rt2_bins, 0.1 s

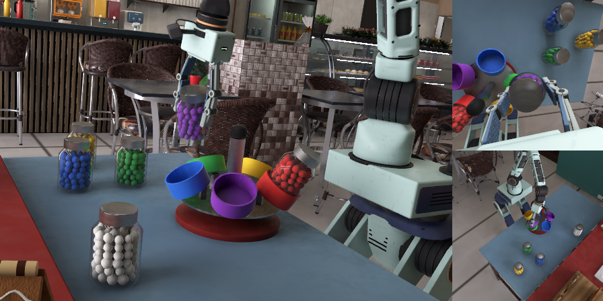R 450 -165 214, 2 -20 -98, 29 -94 20, 74. Base. Camera 940 788 383, -51 -83 -23, -86 50 11

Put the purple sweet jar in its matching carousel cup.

0 135 145 132 128 134 144 136 128 128 128
